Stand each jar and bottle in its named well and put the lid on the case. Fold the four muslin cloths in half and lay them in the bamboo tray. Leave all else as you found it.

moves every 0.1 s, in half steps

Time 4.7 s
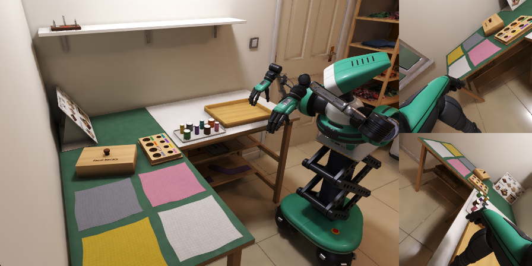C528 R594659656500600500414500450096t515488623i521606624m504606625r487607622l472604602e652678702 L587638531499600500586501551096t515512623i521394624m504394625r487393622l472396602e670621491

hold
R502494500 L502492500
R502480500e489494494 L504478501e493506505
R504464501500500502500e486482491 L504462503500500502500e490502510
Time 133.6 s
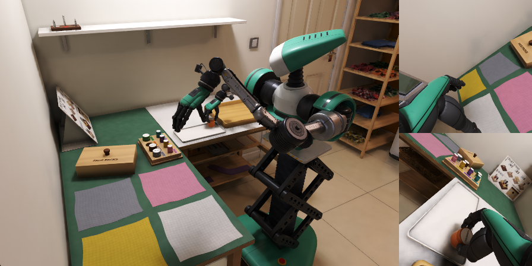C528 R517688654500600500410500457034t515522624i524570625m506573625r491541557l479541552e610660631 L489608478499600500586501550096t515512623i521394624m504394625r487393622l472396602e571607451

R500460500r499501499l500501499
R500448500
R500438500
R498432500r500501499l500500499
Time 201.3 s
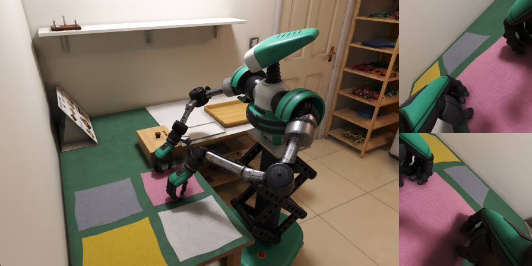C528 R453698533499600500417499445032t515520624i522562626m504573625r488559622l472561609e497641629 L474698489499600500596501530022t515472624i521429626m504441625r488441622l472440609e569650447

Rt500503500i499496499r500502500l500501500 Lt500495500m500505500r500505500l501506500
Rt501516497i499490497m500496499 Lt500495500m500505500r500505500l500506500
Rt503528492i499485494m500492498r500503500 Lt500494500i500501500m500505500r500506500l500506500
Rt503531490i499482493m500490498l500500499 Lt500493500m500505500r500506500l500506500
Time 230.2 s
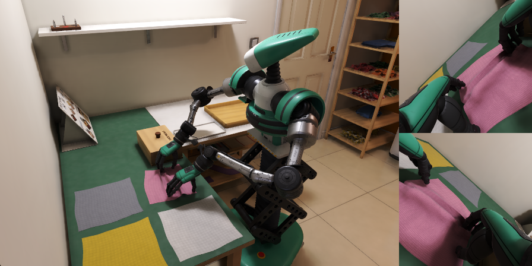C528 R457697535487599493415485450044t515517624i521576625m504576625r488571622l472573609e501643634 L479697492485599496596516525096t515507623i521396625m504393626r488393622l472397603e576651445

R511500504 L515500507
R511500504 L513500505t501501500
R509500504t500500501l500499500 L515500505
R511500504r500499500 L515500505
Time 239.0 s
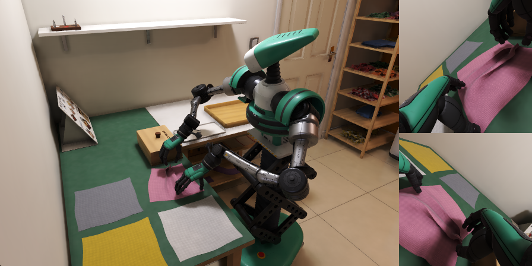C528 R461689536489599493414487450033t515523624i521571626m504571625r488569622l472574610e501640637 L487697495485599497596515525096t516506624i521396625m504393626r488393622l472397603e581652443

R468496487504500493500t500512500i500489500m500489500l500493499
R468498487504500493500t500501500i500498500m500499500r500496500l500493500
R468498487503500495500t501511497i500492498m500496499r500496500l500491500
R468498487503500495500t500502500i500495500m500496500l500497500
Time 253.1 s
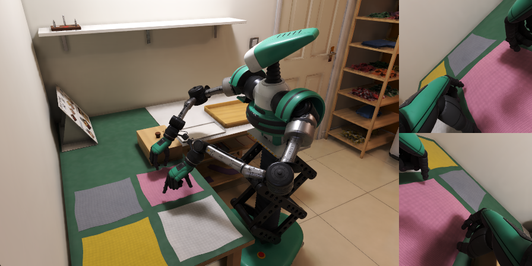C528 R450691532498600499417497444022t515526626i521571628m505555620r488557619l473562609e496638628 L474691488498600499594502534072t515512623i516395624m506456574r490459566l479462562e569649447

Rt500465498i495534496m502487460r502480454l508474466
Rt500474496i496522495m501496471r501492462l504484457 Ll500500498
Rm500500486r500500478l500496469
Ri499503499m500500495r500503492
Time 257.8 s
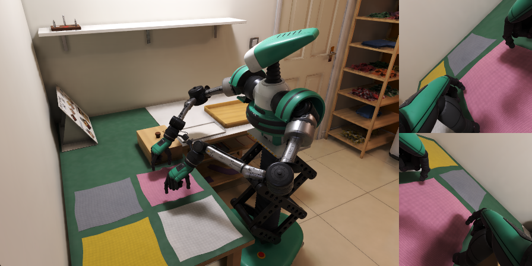C528 R450692532498600499417498444047t515504624i515589626m506543574r490540566l479539560e496639628 L474692488498600499594502534053t516500624i516407625m506456574r490459566l479462560e569649447

R500506498t500503500i500497500m500501500r500499500 L500508502500498500500t500491501i500510501m500500499r500500499l500499499
R500508500t500503500r500500501 L500506500t500497500i500502500m500501500l500499500
R502508500t500506500i500495500r500501500 L500506500t500493500i500506500
R502508500t500500499i500500499r500501500 L500506500t501484499i501515499m500500497r500500498l501500498
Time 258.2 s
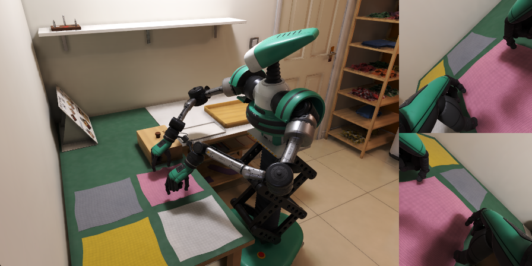C528 R450694532499600500417499444040t515509625i515584626m506544574r490540566l479539559e496639627 L474694488498600499594502535040t515491625i515416626m506457574r490459566l478461560e569650448

R502508500t500499500i500501500 L500508502t500499500i500502500m500499500r500501500l501500500
R502506500500500498500m500499500 L500508500500500498500t500506500i500494500m500500501
R502506500 L500506500i499490500
R502506500 L500506500r500500501
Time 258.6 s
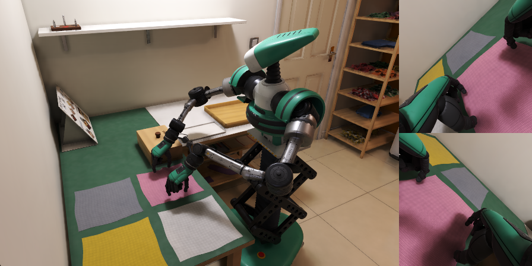C528 R451695532499600500417499444041t515508625i515585626m506543574r490541566l479539559e496640627 L474695488499600499594501535039t515490625i515416626m506457574r490460566l479461559e569650448

R502508498 L500506502
R502506498 L500508502
R502506500 L500506500
R500504500 L500506500502500500500
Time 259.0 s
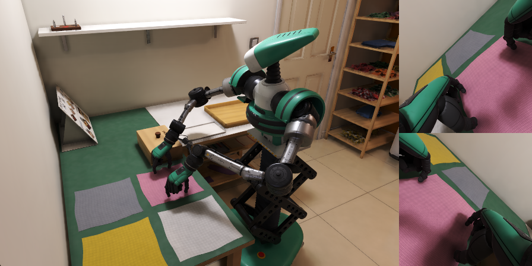C528 R451696531500600500417499444041t515508625i515585626m506543574r490541566l479539559e497641627 L473697488499600499594501535041t515492625i515415625m506457574r490460566l479461559e569651448

R500502500
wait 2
R500500500 L500500500
hold
R500502500 L500502500
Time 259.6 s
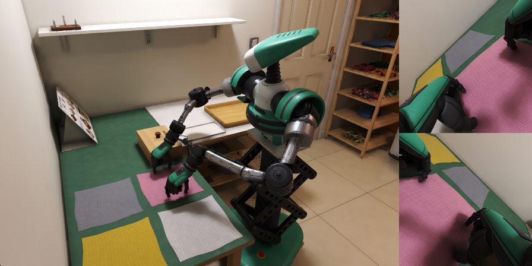C528 R451697531499600500417499444041t515508625i515585626m506543574r490541566l479539559e497641627 L473697488499600500594501535041t515492625i515415625m506457574r490460566l479461559e569651448

R500506500 L500504500500500498500
R502506500 L500506500
R502504500
R500504500 L502502500
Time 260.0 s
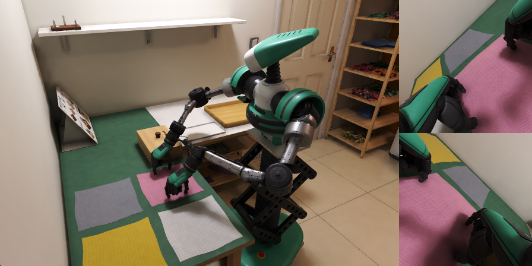C528 R451698531499600500417499444041t515509625i515585626m506543574r490541566l479539559e497641627 L473698488500600500594500535041t515492625i515415625m506457574r490460566l479461560e569651449

L502502500
L500502498500500498500
hold
hold
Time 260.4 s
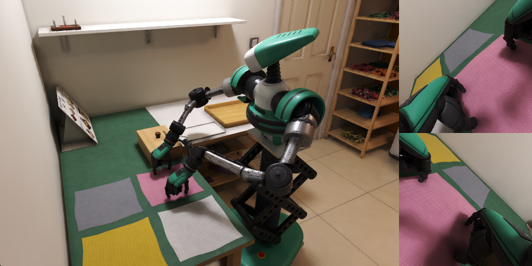C528 R451698531500600500417500444041t515508625i515585626m506543574r490541566l479539559e497641627 L473698488500600500594500535041t515492625i515415625m506457574r490460566l479461559e569651449

L500502500
Rt500502500i500498500 Lt500497500i500503500
Rt500505500i500496500 Lt500495500i500505500
R502504500500500500500i500496500
Ri500495500 Lt500496500i500505500
Ri500495500 Lt500497500i500505500
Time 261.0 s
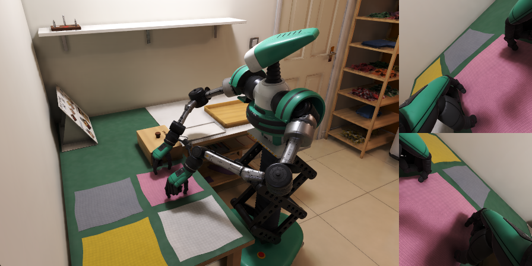C528 R451698531500600500417500444038t514509624i515581626m506543574r490541566l479539559e497641627 L473698488500600500594500535035t515486625i515416625m506457574r490460566l479461559e568651449

Ri500495500 Lt500497500i500505500
Rt501499500i500495500 Lt500497500i500505500
R500504502i500495500 Lt500497500i500505500
Ri500495500 Lt500496500
Ri501494500 Li501505500
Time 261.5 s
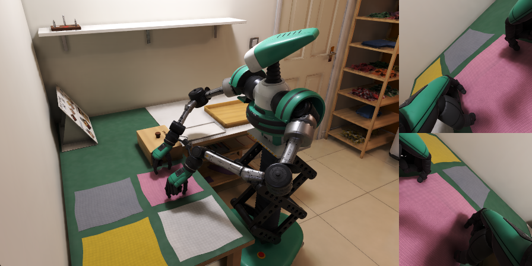C528 R451698531500600500417499444037t515508624i515577626m506543574r490541566l479539559e497641627 L473698488500600500594500535030t515482625i514418625m506457574r490460566l479461559e568651449

Ri500494500 Lt500496500i501500500
Ri500493500 Lt500496500
Ri500493499 Lt500496500
Ri500491499 Lt500496500
Lt500495500
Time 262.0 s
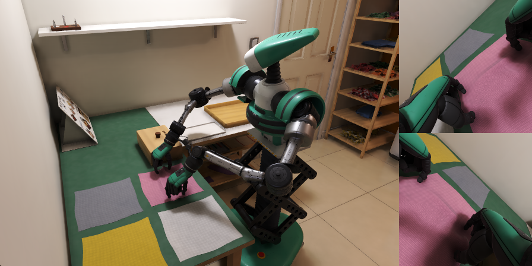C528 R451698531499600500417499444033t515509624i515571625m506543574r490541566l479539559e497641627 L473698488500600500594500535027t515479625i515417625m506457574r490460566l479461559e568651449

Ri500495500
Ri500495500 Lt500494499
Ri500494500
Ri501493500 Lt500494499
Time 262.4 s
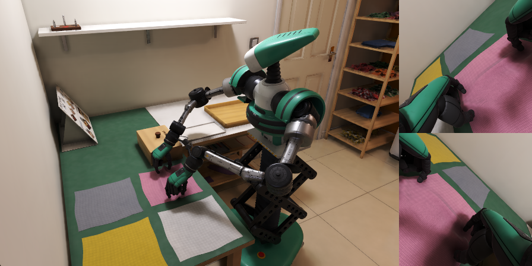C528 R451698531499600499417499444032t515509625i515568626m506543574r490541566l479539559e497641627 L473698488500600500594500535023t515475624i515417625m506457574r490460566l479461559e568651449

Ri501492500
R502504502i501491499
R502506502502500498500i501489499 Lt500498500
Ri501490499
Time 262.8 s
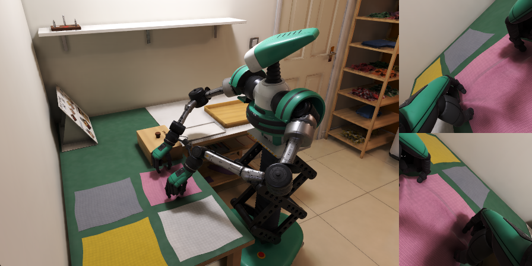C528 R451698531499600500417499444029t515509625i515562627m506543574r490541566l479539559e497641627 L473698488500600500594500535020t515472624i515418625m506457574r490460566l479461560e568651449

Ri501491499 Lt500498500
R504506503i501489499 Lt500498500
Ri502490498 Lt500497500
Rt500507500
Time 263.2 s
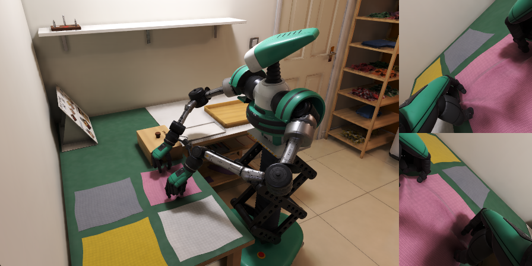C528 R451698531499600500417499444025t515509625i516554626m506543574r490541566l479539559e497641627 L473698488500600500594500535019t515471624i515417625m506457574r490460566l479461559e568651449

Rt501513499i502490496m500500498r500500498l500501498 Lt500497500
Rt501517498i502491496m500500497r500500497l501500497 Lt500497500
Rt501516498i501493497m500500497l501501497 Lt500497500
Rt500513499i500497499m500500497r500500497l501501498 Lt500496500
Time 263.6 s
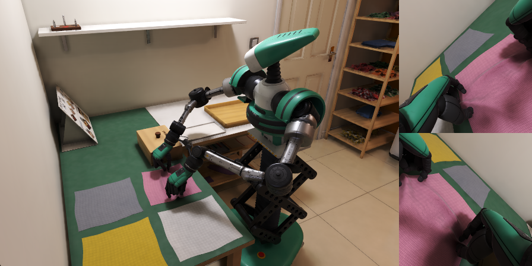C528 R451698532500600500417500444003t516522623i519537620m506543571r490541563l479539556e497641627 L474698488500600500594500535018t515470625i515417625m506457574r490460566l479461559e568651449

Rt500509499m500500497r500500497l500500498 Lt500495500
Rm500500497l500500498
Rt500508499m500500497r500500497l500500498 Lt500494499
Rt500508499m500500497l500501498 Lt501496498i500503500
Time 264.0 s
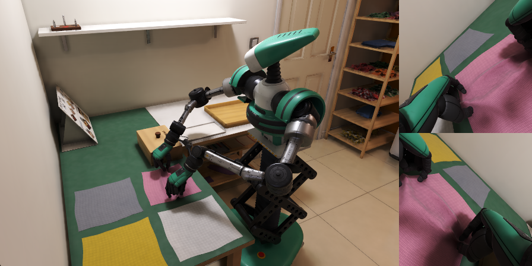C528 R452698532500600500417500444001t515525624i519539621m506543568r490540560l479540554e497641627 L474698489501600500594499535016t515469625i515418625m506457574r490460566l479461559e568651449

Rm500500497r500501497l500501498 Lt501491497i500507500m500500498r500499498l500500499
Rt501509498m500500497l500501498 Lt501489496i500511499m500500497r500500497l500500497
Rm500501498r500501498 Lm500500497
R498502500m500501498l500501499 Lt500495499i501508499m500500497r500500497l501500497
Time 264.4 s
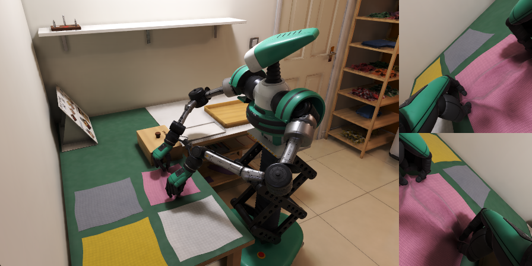C528 R451698532500600500417500444001t515525624i519539621m506544564r490541557l478541552e497641627 L473698488500600500594500535002t516458622i515425625m507457572r490460564l479461557e568651449

Rm500501499r499501499 Lt500497500m500500497r500500497
Rm500501499 Li501505500m500500497l501499498
Rr499501499 Lt500497500i500505500m500500497r500500497l500499498
Rr500501499 Li500506499m500500497l500500498
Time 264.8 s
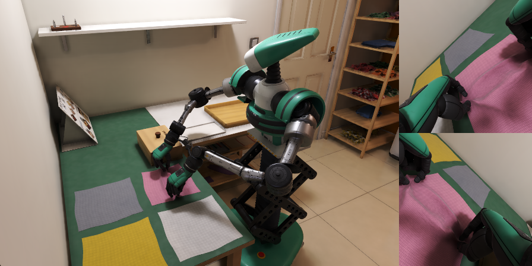C528 R451698532500600500417500444002t515526624i519540621m506545563r490542556l478542551e497641627 L473698488500600500594500535000t516455622i516428625m507457568r490460560l479460554e568651449

Lt500497500m500500497r500499497l500500498
Lt500496499i501505499m500500497l500499498
Lr500499498l500499498
Li501504500m500499498r500499499
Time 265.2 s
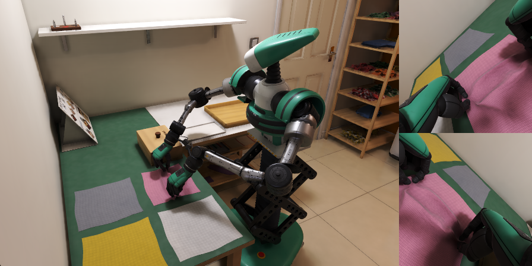C528 R451698532500600500417500444002t515526624i519540621m506545563r490543556l478542551e497641627 L473698488500600500594500535000t516452621i516432624m507457565r490459558l478459552e568651449

Lt500498500i500504500r500499499l500499499
Lm500499499r500499499
Lt500498500i500504499r500499499
Lt500497500i501505499r499499499
hold
Lt500496499i500505499
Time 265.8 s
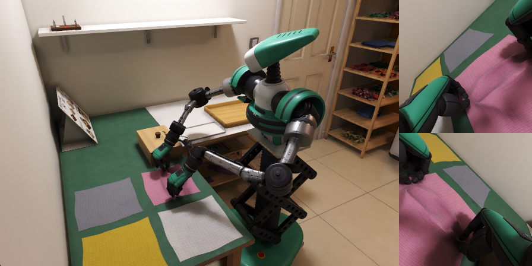C528 R451698532500600500417500444002t515526624i519540621m506545563r490543556l478542551e497641627 L473698488500600500594500535000t516450622i516433625m507455563r490458556l478458551e568651449

Lr500499500
hold
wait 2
R498498500 L500498498
R498496500 L500496498
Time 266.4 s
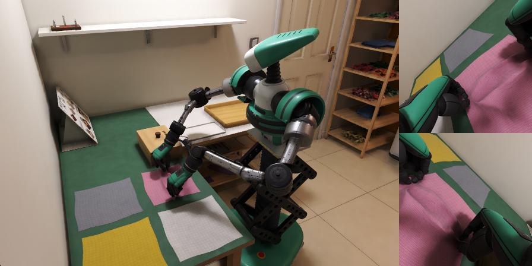C528 R451698532500600500417500444001t515526624i519540621m506545563r490543556l478542551e497641627 L473698488500600500594500535000t516450622i515434624m507455563r490457556l478458551e568651449

R498492500 L500492500i501505499
R500488500 L500488500t500496499
R500486500 L500486500
R500486500 L500486500i500503499
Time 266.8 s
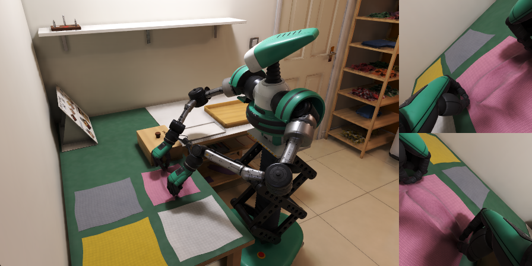C528 R451697531500600500417500444001t515526624i519540622m506545563r490543556l478542551e496640627 L473697488500600500594499535000t516448622i516436624m507455563r490457556l478458551e568651448

R500490500 L500488502
R500492500 L500492500t499506502i499497501m500501511r500503510l501503509
L500496500t499504502i499500501
L500498500
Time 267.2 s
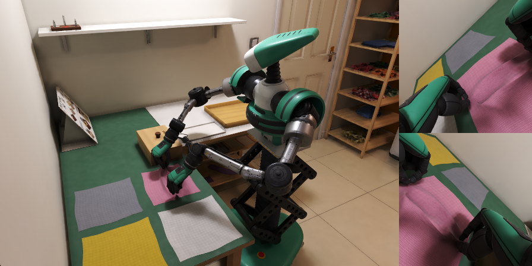C528 R451695532500600500417500444001t515526624i519540622m506545563r490543556l478542551e496640627 L473695488500600500594500535000t515452624i515435625m507457571r490460564l479461558e568650448

Lt500505501i500503501
Li500503500
Li500504500
Li501505500
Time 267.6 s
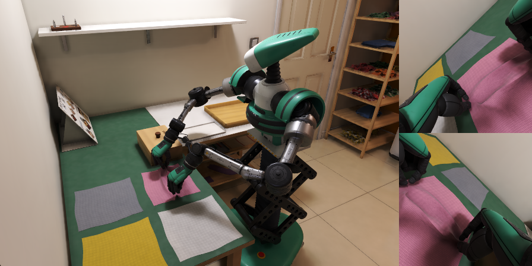C528 R451695532500600500417500444001t515526624i519540622m506545563r490543556l478542551e496640627 L473695488500600500594500535000t515456625i515438625m507456574r490460566l479461560e568650448

hold
Li500505500
Rt501506499i500500499m500500501r500500501 Lt500510500i499498500
R500502500t500499500i498515504m500499504r500499502l501498502 L500502500t500516500i499492500
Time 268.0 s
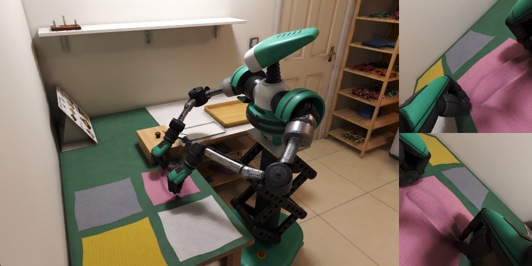C528 R451695531500600500417500444001t515527624i519540622m506545563r490543556l478542551e496640627 L473695488500600500594500535000t515459625i516443626m507456574r490460566l479461560e568650448

Rt500489501i497531505m500498508r500498506l501498506 Lt500519500i499486500
R500502500t500484501i497538503m500500506r500497506 Lt500519500i499483500
Rm500500504r500499507l500499503 Lt500518500i500483500
Ri499514499m500500502l500500502
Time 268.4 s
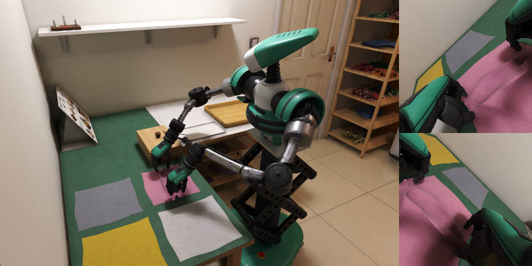C528 R451695531500600500417500444032t515514624i515578626m506544570r490540563l479540557e496640627 L473695488500600500594500535027t515482625i515424626m507456574r490460566l479461560e568650448

Rm500500504r500500502l500500502
Rr500500501
Rr500500501
Rm500500501l500500501
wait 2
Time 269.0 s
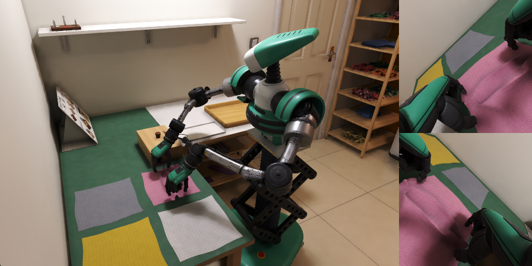C528 R451695531500600500417500444036t515511624i515582625m506544574r490540566l479539560e496640627 L473695488500600500594500535036t515489625i515418626m507456574r490460566l479461560e568650448

Rl501499501
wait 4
R502500500
hold
hold
hold
Rt500505500i500495500 L500502500t500495500i500504500
R502500502t500508500i501492500m500500499r500500499l500500499 L500502502t501490499i501508499r500500499l500500499
R502502502t500501500i500498500m500499500r500500499 L498502502500502500500t500497500i500502500r500500501l501500500
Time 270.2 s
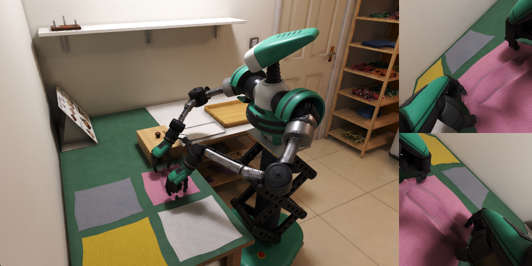C528 R451695532500600500417500444033t515514624i515579625m506544574r490540566l479539560e496640627 L473695488500600500594500535033t515486625i515420626m507456574r490460566l479461560e568650449

R499502504t500504500i500495500 L496502501t500495499i500505499r501500500l500500499
R499504504500502500500t500499500i500501500r500500501 L496502501500502500500t500502500i500499500r500500501l500500501
R499504504r500500501l500500501 L495504503500502502500i500499500l500500501
R500504502t500499500i500502500m500501500 L495504503500502502500l501500500
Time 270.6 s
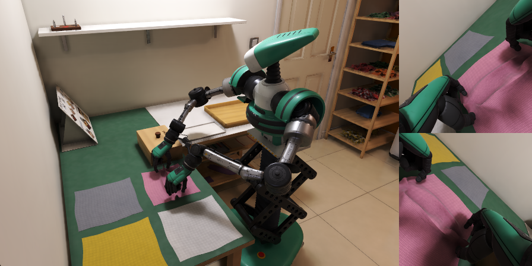C528 R451696532500600500417500444028t515517624i515576626m506543574r490540566l479539559e497641627 L472696489500600500594500534027t515482624i515424625m507456574r490460566l479461560e568651449

R500504502 L497504504500502500500
R502504500 L500504502
R502506500 L500506500
R500506500 L500506500
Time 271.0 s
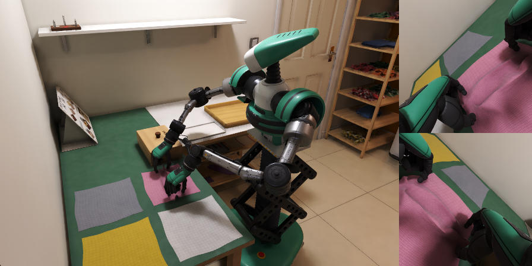C528 R451697532500600500417500444029t515516624i515577626m506544574r490540566l479539560e497641628 L472697489500600500595500533029t515484624i515423625m507456574r490460566l479461560e567651449

R500504500 L500506500
R500504500 L500506500
R500504500 L500506500
R500504500
